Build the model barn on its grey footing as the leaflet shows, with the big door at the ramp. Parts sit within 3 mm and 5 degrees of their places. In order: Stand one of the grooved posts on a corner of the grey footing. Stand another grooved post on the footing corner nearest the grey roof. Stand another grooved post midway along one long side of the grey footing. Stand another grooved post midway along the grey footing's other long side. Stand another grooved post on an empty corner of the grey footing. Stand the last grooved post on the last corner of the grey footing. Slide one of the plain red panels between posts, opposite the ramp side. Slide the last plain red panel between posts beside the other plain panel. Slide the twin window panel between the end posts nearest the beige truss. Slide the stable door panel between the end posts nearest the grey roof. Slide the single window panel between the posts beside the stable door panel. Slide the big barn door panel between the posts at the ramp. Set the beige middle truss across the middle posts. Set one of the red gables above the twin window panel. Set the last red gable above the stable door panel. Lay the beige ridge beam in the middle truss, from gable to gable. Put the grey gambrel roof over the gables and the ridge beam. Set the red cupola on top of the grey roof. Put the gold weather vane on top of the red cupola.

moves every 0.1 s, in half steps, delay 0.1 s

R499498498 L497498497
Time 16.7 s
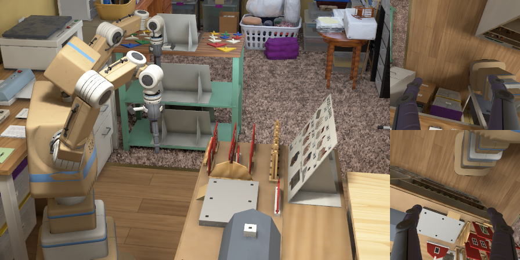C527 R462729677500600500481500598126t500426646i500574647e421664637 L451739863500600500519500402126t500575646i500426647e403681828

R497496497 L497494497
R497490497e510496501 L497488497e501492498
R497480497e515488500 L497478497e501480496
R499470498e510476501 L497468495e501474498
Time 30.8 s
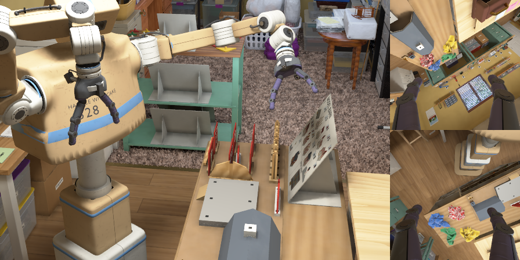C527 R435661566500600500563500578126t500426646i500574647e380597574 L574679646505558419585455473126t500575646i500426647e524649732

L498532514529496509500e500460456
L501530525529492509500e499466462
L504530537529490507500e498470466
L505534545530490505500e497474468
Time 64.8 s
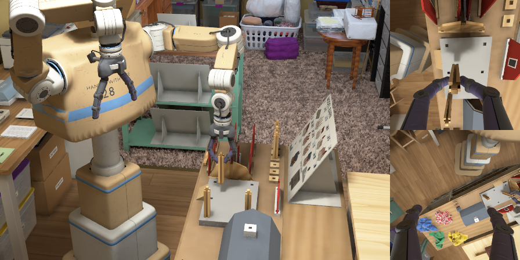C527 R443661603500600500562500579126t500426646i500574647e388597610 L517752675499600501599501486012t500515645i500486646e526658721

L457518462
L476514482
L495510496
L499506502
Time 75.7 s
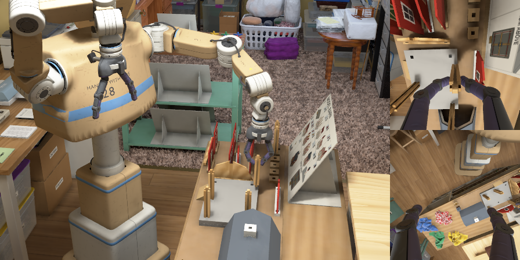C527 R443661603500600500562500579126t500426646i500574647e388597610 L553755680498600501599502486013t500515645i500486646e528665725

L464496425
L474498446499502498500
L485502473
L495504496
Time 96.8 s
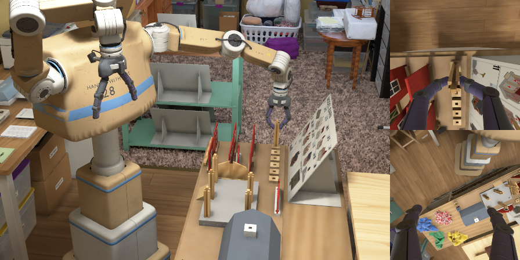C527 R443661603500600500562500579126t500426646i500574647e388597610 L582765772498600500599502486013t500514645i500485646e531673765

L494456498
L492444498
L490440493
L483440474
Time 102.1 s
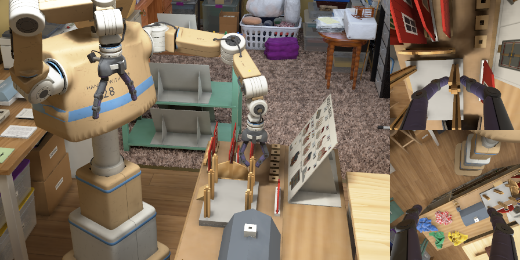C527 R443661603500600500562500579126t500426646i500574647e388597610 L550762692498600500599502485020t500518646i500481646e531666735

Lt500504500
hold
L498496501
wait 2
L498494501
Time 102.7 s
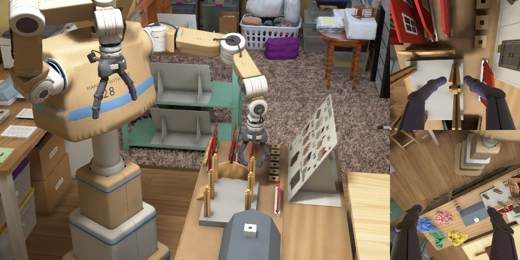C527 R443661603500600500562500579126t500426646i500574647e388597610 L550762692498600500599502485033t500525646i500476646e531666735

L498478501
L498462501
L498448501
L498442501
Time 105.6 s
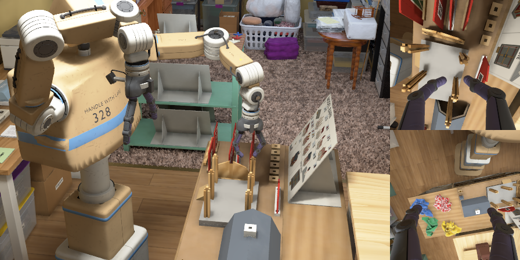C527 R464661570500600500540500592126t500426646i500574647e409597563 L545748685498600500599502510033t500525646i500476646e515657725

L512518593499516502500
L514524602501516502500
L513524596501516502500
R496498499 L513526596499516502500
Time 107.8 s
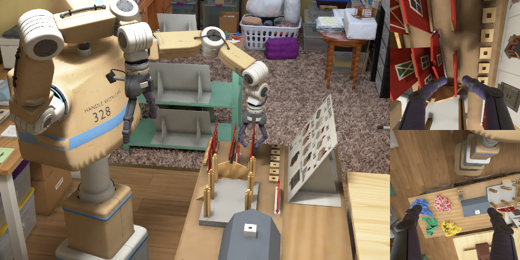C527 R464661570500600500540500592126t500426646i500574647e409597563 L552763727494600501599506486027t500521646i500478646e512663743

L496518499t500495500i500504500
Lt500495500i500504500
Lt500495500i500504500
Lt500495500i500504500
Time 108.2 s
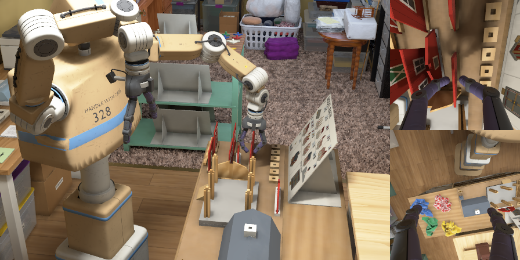C527 R464661570500600500540500592126t500426646i500574647e409597563 L552768727495600501599505486015t500515646i500483646e512667741

Lt500495500i500504500
Lt500495500i500504500
Lt500495500i500504500
Lt500495500i500504500
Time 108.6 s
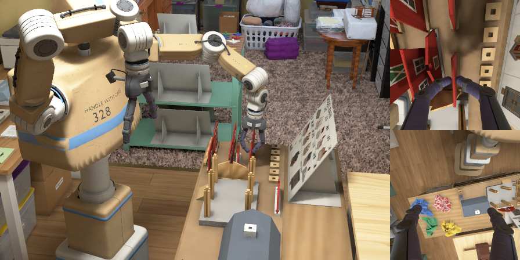C527 R464661570500600500540500592126t500426646i500574647e409597563 L552768727495600501599505486005t500509646i500487646e512667741

Lt500499500i500501500
Lt500492496i500513494
Lt500484490i500526486
Lt500478486i500533480
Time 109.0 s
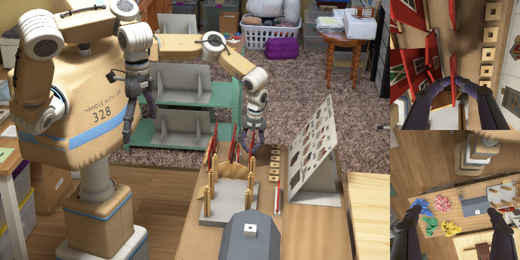C527 R464661570500600500540500592126t500426646i500574647e409597563 L552768727495600501599505486000t500506646i500489646e512667742

hold
L496492499t500480488
L496476499
L496456499e497486510
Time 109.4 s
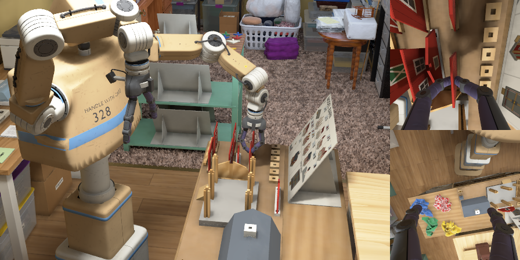C527 R464661570500600500540500592126t500426646i500574647e409597563 L552768727495600501599505486000t500505645i500490646e512666742

L497440497
L495430490
L494422471
L491418453
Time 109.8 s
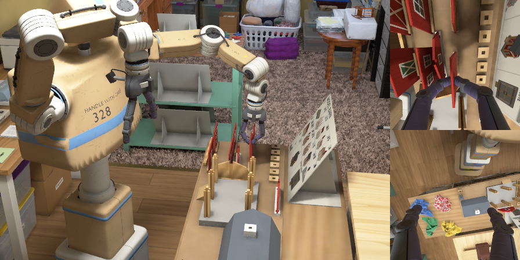C527 R464661570500600500540500592126t500426646i500574647e409597563 L552756726495600501599505486000t500505645i500490646e511661745

L491414447
L491408445e504440466
L492406450e502430459
L492408450e498432456
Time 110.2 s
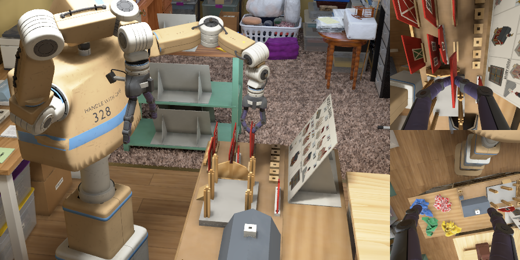C527 R464661570500600500540500592126t500426646i500574647e409597563 L551736715495600501599505486000t500505645i500490646e511646741

L490446436e504456445
L488488421
L488502407
L486502400
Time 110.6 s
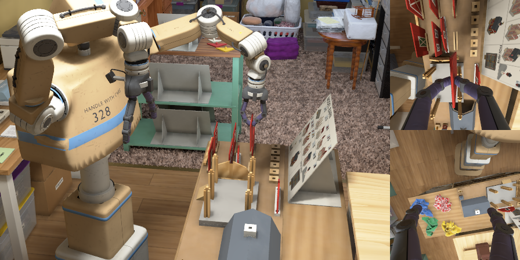C527 R464661570500600500540500592126t500426646i500574647e409597563 L549727702495600501599505486000t500505645i500490646e511640733

L485500395
L485498395
L484496397
L486494398
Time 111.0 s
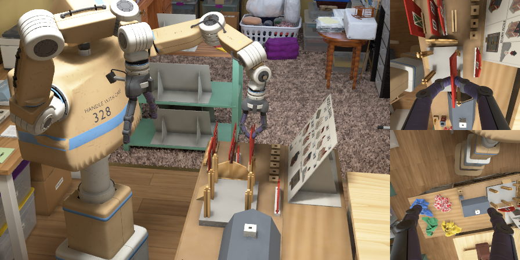C527 R464661570500600500540500592126t500426646i500574647e409597563 L547728677495600501599506486000t500505645i500490646e513642710

L487494396
L487494402
L489500426
L491506453
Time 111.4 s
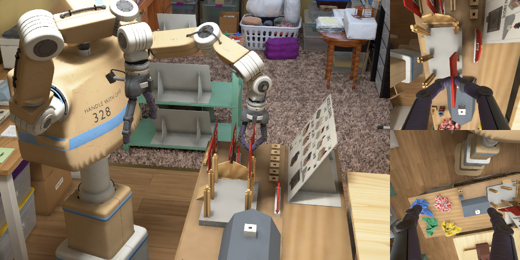C527 R464661570500600500540500592126t500426646i500574647e409597563 L545727657494600501599506486000t500505645i500490646e509645692

L494510479e484510468
L496510499e495506490
L496506505e499504498
L496504505
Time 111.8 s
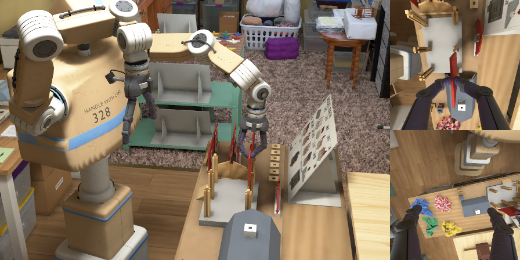C527 R464661570500600500540500592126t500426646i500574647e409597563 L544729650495600501599505486000t500505645i500490646e505647685

hold
hold
hold
hold
hold
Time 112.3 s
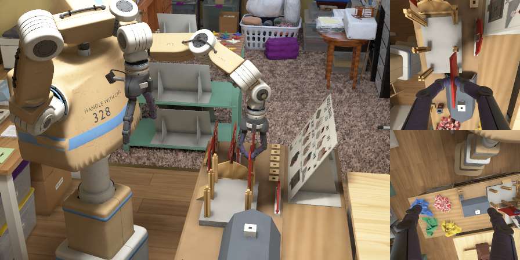C527 R464661570500600500540500592126t500426646i500574647e409597563 L544730651495600501599505486000t500505645i500490646e506647686

L496498507
L495498509
hold
hold
hold
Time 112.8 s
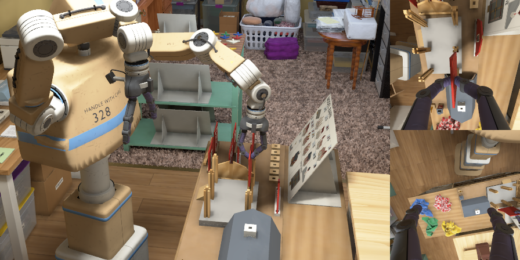C527 R464661570500600500540500592126t500426646i500574647e409597563 L544730651495600501599505486000t500505645i500490646e506647687

L497502503501500504500
L498506501
L498510501
L497514503500500500500
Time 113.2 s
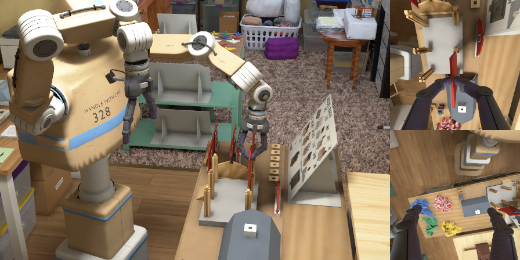C527 R464661570500600500540500592126t500426646i500574647e409597563 L544731651493600501599507486000t500505645i500490646e505649684

L496516505
L494516505
L495516503
L495514503
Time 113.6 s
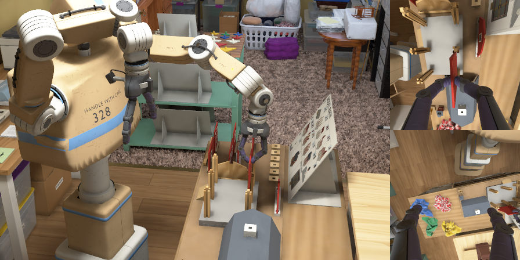C527 R464661570500600500540500592126t500426646i500574647e409597563 L545735651493600501599508486000t500505645i500490646e506651684

L495508503
hold
hold
L494516505
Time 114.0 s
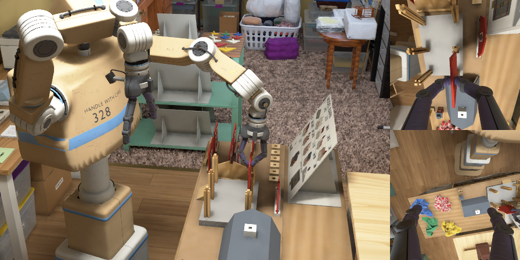C527 R464661570500600500540500592126t500426646i500574647e409597563 L545737651493600501599508486000t500505645i500490646e506653683

L496536505
L496546505t500481489i500533480
L495546503
L495548503
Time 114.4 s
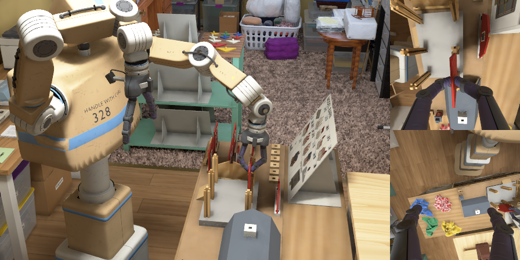C527 R464661570500600500540500592126t500426646i500574647e409597563 L545745651492600501599508486000t500505645i500490646e506659682

L495548503
L495546503
L496544505
L497534503
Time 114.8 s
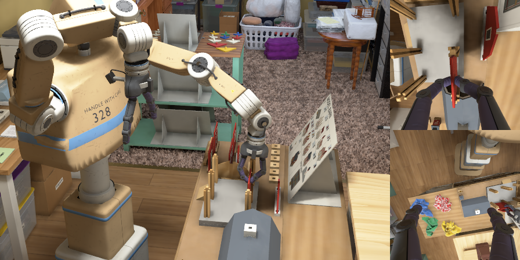C527 R464661570500600500540500592126t500426646i500574647e409597563 L544755651492600502599508486000t500505645i500490646e504666681

L495522503
L495516503
L494514505
L495506503
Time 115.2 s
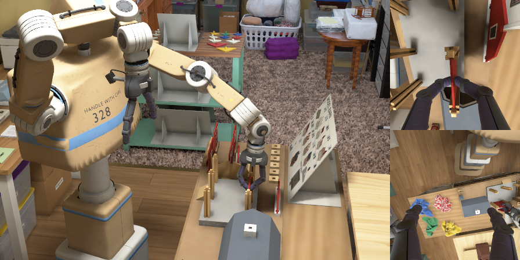C527 R464661570500600500540500592126t500426646i500574647e409597563 L545762651492600501599508486000t500505645i500490646e503672679

L495502503
hold
hold
Lt500490495i500518491
Lt500501500i500501500
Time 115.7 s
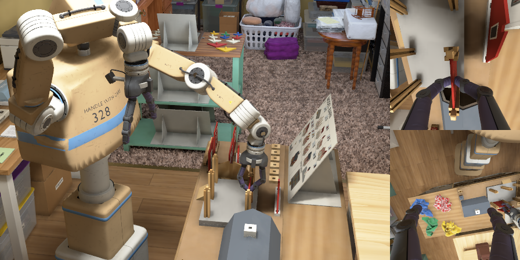C527 R464661570500600500540500592126t500426646i500574647e409597563 L545762651493600501599507486000t500505645i500490646e502673679

Lt500502500i500498500
Lt500504500i500496500
Lt500512500i500490500
Lt500519500i500484500
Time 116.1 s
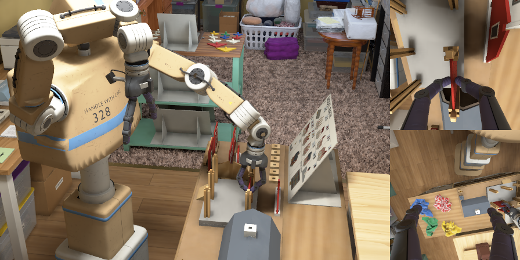C527 R464661570500600500540500592126t500426646i500574647e409597563 L545763651493600501599507486006t500509645i500487646e502673679

Lt500514501i500490501
hold
hold
Li500501500
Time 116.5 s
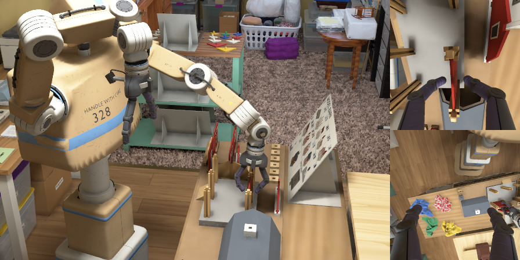C527 R464661570500600500540500592126t500426646i500574647e409597563 L545763651493600501599507486034t500525646i500475647e502673679

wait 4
L497484512
L498462520
L500444535
L500430556
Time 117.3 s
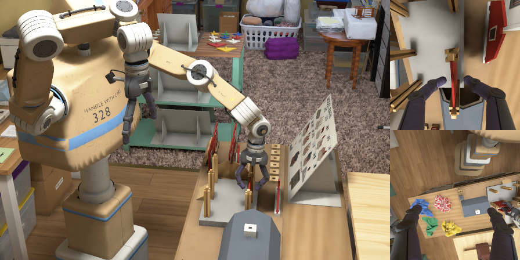C527 R464661570500600500540500592126t500426646i500574647e409597563 L545760653493600501599507486033t500525646i500476647e505669681

L501436575
L502456592
L505478604
L507496604
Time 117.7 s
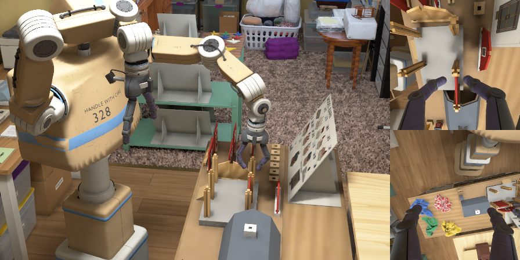C527 R464661570500600500540500592126t500426646i500574647e409597563 L546748667494600501599506486033t500525646i500476647e513656701

L507504604
L507506602500500500500
L507508604
L507510602
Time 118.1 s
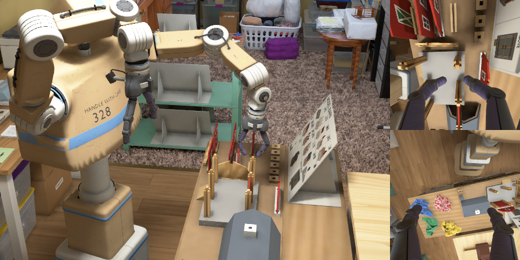C527 R464661570500600500540500592126t500426646i500574647e409597563 L549749693493600501599507486033t500525646i500476647e515654725

L508510600e494514561
L510510601
L507512602
L507512602501500498500e489520551
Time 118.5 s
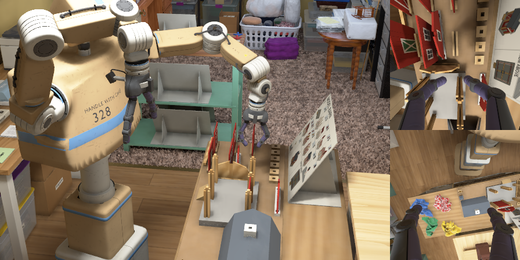C527 R464661570500600500540500592126t500426646i500574647e409597563 L551751712493600501599507486033t500525646i500476647e514656736

L508510598
L508510600
L508510598
L508510598e494528515
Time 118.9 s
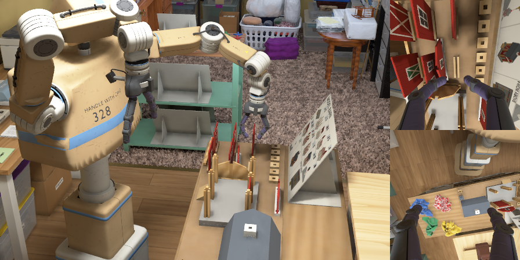C527 R464661570500600500540500592126t500426646i500574647e409597562 L553754735493600500599507485033t500525646i500476647e510659746

Re505502504 L507512602e496536507
L505512602e503536488
L506508585e507534475
L504506564503500497500e505540475
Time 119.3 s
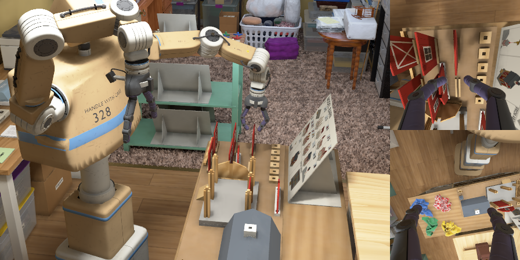C527 R464660571500600500540500592126t500426646i500574647e409597563 L556758757493600500599507486033t500525646i500476647e510665748

L502500536
L497498516
hold
hold
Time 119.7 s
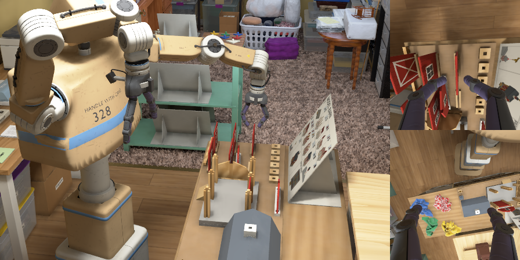C527 R464661570500600500540500592126t500426646i500574647e409597562 L557759766494600501599506486033t500525646i500476647e510671745

hold
hold
L495496496
L493494494
L492494491
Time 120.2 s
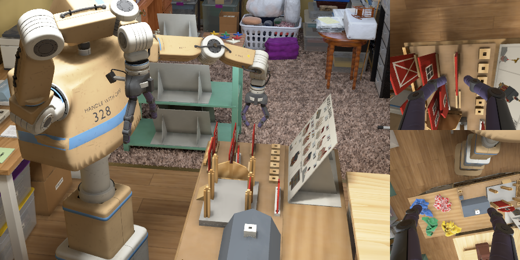C527 R464661570500600500540500592126t500426646i500574647e409597562 L557759766495600501599506486033t500525646i500476647e510670745

hold
hold
L494514498t500497500i500503500
L496532499t500494500i500505500
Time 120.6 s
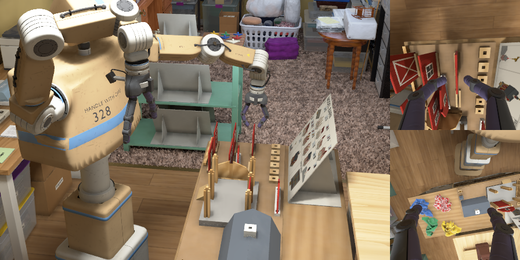C527 R464661570500600500540500592126t500426646i500574647e409597562 L557760765495600501599506486032t500525646i500476647e510671745

L499538498i500505500
L499532498t500494500i500505500
L497518497t500494500i500505500
Lt500494500i500505500
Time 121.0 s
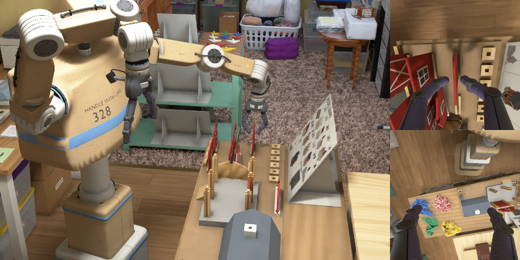C527 R464661570500600500540500592126t500426646i500574647e409597562 L557767765494600501599506486020t500518646i500481647e510678742

Lt500494500i500505500
Lt500494500i500505500
L496494499500500500500t500494500i500505500
Lt500494500i500506500
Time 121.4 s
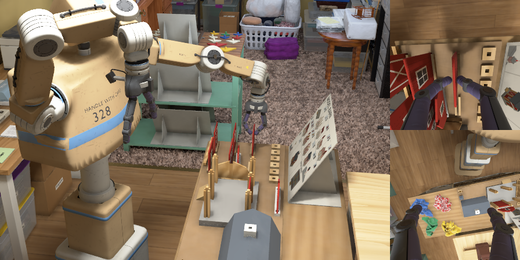C527 R464661570500600500540500592126t500426646i500574647e409597562 L557768765494600501599506486006t500510646i500487647e510678741

L494496498t500495500i500506500
Lt500495498i500507497
Lt500488493i500520489
Lt500480487i500531480
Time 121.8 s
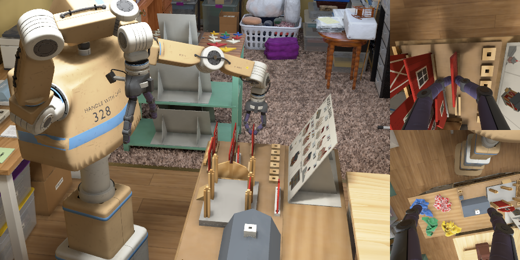C527 R464661570500600500540500592126t500426646i500574647e409597562 L557768765494600501599506486001t500507647i500489647e510679741

Lt500478486i500533479
Lt500478487
hold
L494492498
L494474498
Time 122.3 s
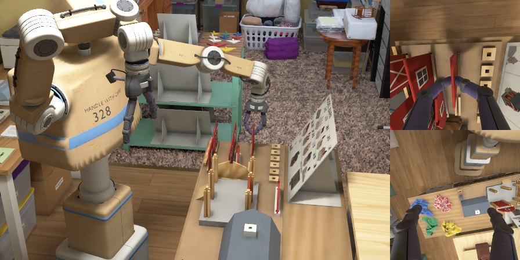C527 R464661570500600500540500592126t500426646i500574647e409597562 L557768766494600501599506486000t500506645i500491646e510679741

L495454496
L492440491
L492434485
L489432467
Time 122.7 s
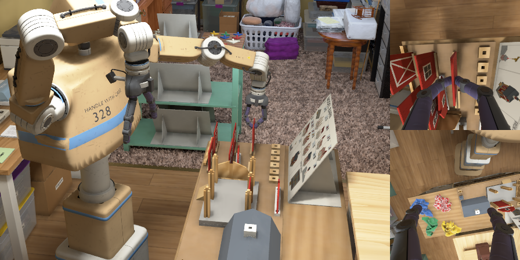C527 R464661570500600500540500592126t500426646i500574647e409597562 L558758765495600501599505486000t500506645i500491646e511672744

L487434446
L482440426499500502500
L482446411
L483450401
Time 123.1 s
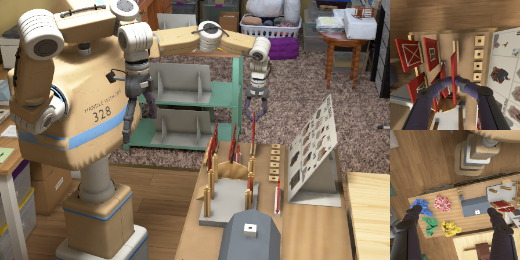C527 R464661570500600500540500592126t500426646i500574647e409597562 L556744750495600501599505486000t500506645i500491646e508657751

L484454399e506462479
L484454399e510458467
L483452403e513462456
L483452401e513460450
